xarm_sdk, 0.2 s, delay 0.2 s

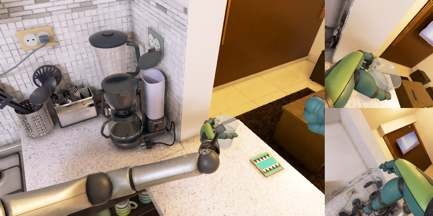R 417 -119 612, -21 96 -18, 87 27 40, 96, tips 15 -12 123, 21 106 124, 4 106 125, -13 107 122, -28 104 102. L 828 232 139, 94 -3 -33, -3 -100 2, 73, tips 15 0 125, 20 -89 126, 3 -87 126, -13 -85 122, -27 -85 110. Camera 271 -150 767, 45 62 -64, 81 -59 0
right.set_servo_cartesian([417.2, -119.2, 611.5, 113.4, -63.8, 171.2])
right.set_gripper_position(850)
right.move_thumb(14.9, -12.0, 123.1)
right.move_index(21.1, 105.6, 124.2)
right.move_middle(3.9, 106.3, 125.3)
right.move_ring(-12.6, 106.7, 121.6)
right.move_little(-28.2, 104.3, 102.2)
left.set_servo_cartesian([827.7, 232.2, 138.7, 176.2, -70.9, 2.1])
left.set_gripper_position(650)
left.move_thumb(15.0, 0.3, 125.4)
left.move_index(20.3, -89.0, 125.6)
left.move_middle(3.5, -87.3, 125.6)
left.move_ring(-12.8, -85.1, 121.8)
left.move_little(-27.5, -85.1, 109.6)

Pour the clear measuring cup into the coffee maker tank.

right.set_servo_cartesian([416.9, -119.0, 611.6, 113.4, -63.8, 171.2])
left.set_servo_cartesian([757.5, 258.3, 198.3, 158.1, -70.2, 21.4])
left.set_gripper_position(521)
left.move_thumb(15.9, -28.6, 125.8)
left.move_index(20.1, -69.3, 124.5)
left.move_middle(4.0, -76.7, 124.3)
left.move_ring(-12.4, -79.6, 121.6)
left.move_little(-27.4, -85.9, 109.6)
